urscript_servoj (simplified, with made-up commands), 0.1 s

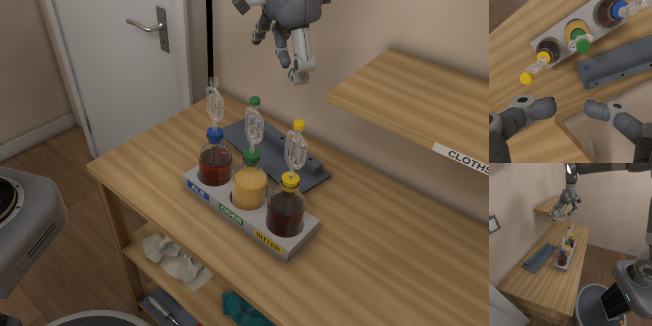R joints 53 19 5 84 -29 88 -104, 425 -439 390, 3 -6 -100, 87 50 -1, 31, tips 0 -28 158, 30 125 157, 0 26 160, -30 125 157. Torso joints 769. Base. Camera -238 -528 754, 72 18 -67, 27 -96 3
servoj([0.9302, 0.3230, 0.0803, 1.4579, -0.4984, 1.5427, -1.8181])
rq_move(204)
set_thumb([0.000, -0.028, 0.158])
set_index([0.030, 0.125, 0.157])
set_middle([0.000, 0.026, 0.160])
set_ring([-0.030, 0.125, 0.157])
set_torso([0.769])
set_base([0.000, 0.000, 0.0000])

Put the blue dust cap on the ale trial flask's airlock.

servoj([0.8955, 0.3429, 0.1491, 1.3795, -0.5599, 1.6242, -1.7852])
set_base([0.000, 0.000, -0.0001])
